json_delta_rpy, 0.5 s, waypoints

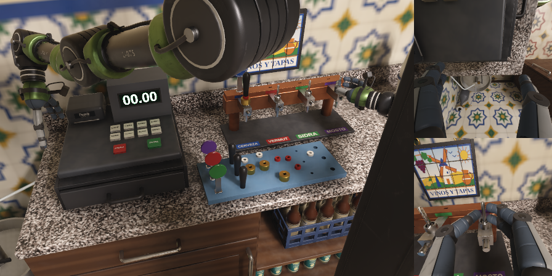R 661 -359 1108, 100 -1 -8, -1 -100 1, 9, tips 0 -13 146, 12 14 146, -12 13 147. L 580 627 1149, 0 0 -100, -99 12 0, 126, tips 0 75 145, 12 -74 147, -12 -74 147. Base. Camera -289 327 1687, 79 -15 -60, -21 -98 -4

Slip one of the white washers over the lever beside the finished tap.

{"right": {"position": {"x": -23.4, "y": 0.3, "z": 1.0}, "rotation": {"roll": 0.0, "pitch": -0.1, "yaw": 0.0}, "grip": 0.14, "thumb": {"thumb_x": 0.0, "thumb_y": -5.8, "thumb_z": 0.0}, "index": {"index_x": 0.0, "index_y": 3.0, "index_z": 0.1}, "middle": {"middle_x": 0.0, "middle_y": 3.8, "middle_z": 0.0}}, "left": {"position": {"x": -0.8, "y": 0.2, "z": 0.2}}}
